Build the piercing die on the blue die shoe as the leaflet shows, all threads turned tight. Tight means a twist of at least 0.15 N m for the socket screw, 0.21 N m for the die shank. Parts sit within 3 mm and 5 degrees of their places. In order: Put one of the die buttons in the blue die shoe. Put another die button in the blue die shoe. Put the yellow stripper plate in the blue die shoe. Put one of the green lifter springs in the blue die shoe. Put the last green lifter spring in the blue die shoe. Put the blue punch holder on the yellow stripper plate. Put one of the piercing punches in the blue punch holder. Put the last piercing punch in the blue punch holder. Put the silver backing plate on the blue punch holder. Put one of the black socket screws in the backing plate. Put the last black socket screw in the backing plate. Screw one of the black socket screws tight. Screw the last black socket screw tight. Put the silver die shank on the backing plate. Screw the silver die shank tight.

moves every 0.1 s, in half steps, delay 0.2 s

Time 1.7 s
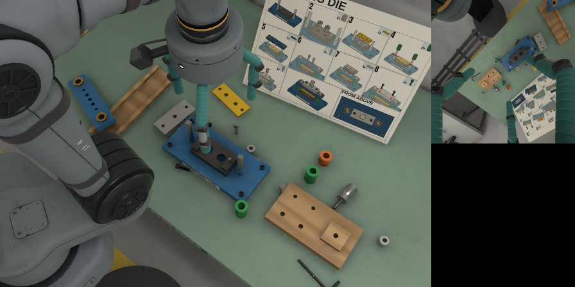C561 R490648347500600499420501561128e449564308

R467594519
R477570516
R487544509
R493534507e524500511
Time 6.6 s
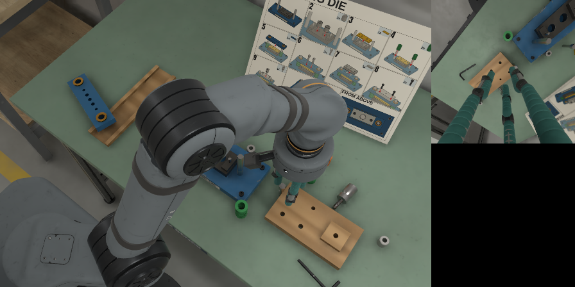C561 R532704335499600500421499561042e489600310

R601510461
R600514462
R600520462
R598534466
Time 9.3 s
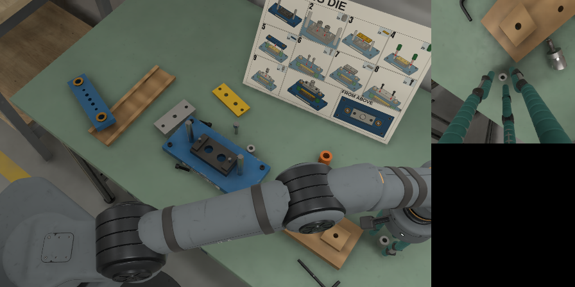C561 R585734318500600500421500561042e529646307

hold
hold
R500500500500500500460
R500500500500500500460
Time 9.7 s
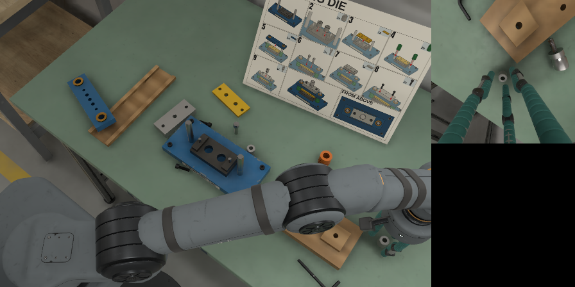C561 R585734318500600500421500561042e529647307

R500500500500500500460
hold
hold
hold
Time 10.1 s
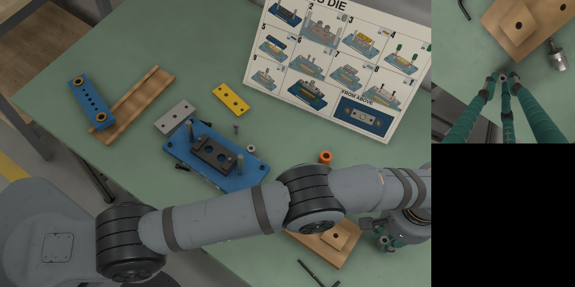C561 R585734318500600500421500561022e529647307

hold
hold
hold
hold
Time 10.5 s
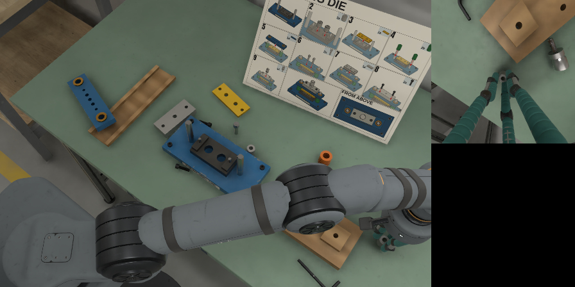C561 R585734318500600500421500561021e529647307

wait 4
R500496500
R500482500
R498462501
R491436504
R484414508
R476400511
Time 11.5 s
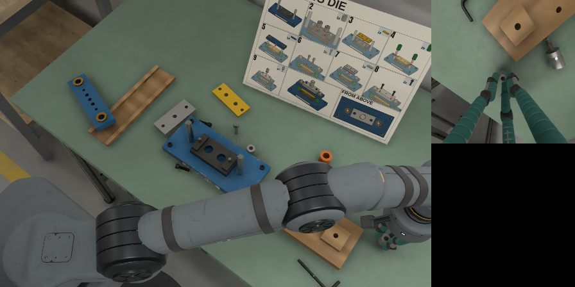C561 R585730318500600500421500561021e528644307

R470396516
R458400523
R445408529
R430422539e443428509
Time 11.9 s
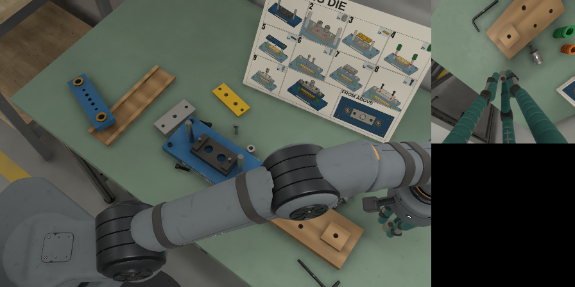C561 R582712319501600500421500561021e522630308

R419436547e433430508
R410452548
R403466553
R401476557
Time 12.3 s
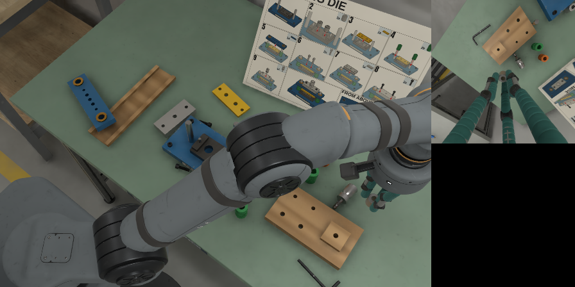C561 R567692328501600500421501561020e509614310

R401484557
R399494558
R398500556
R401506557
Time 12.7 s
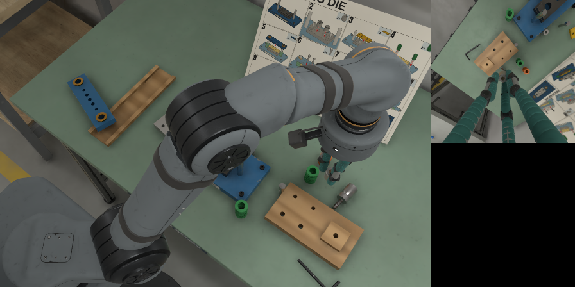C561 R545686339501600500421501561020e493601313

R402514556
R404522555
R404530555
R409544551
